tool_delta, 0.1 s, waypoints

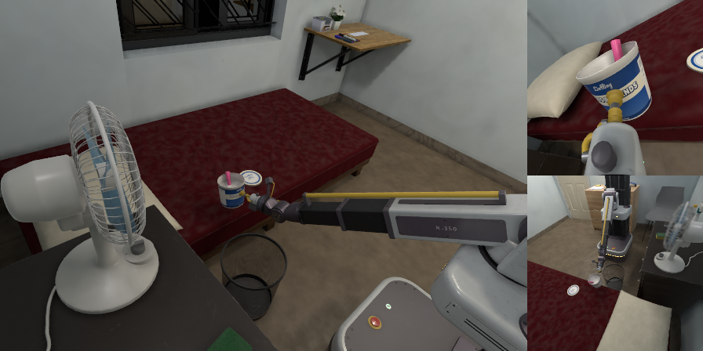R 25 842 943, -80 15 58, 60 24 76, 0. Camera 975, 8 62 78, 99 -14 0

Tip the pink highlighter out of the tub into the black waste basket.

R501500499500499500500
